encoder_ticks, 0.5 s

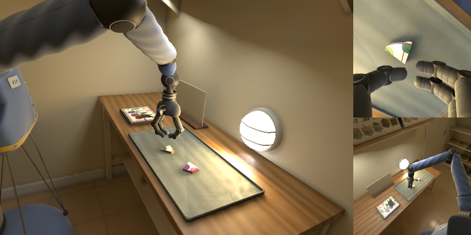R joints 117 33 -123 108 -67 16 31, 748 -187 59, 0 0 -100, -64 77 0, 13, tips 0 -20 159, 15 15 160, -15 15 160. Torso joints 516. Base. Camera 472 -1062 519, 32 87 -37, 95 -31 7
3384,2429,647,3274,1288,2228,2405,13,0,-20,159,15,15,160,-15,15,160,516,0,0,2048

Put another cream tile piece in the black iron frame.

3384,2430,646,3275,1288,2228,2401,1,0,-16,159,15,12,160,-15,12,160,516,0,0,2048
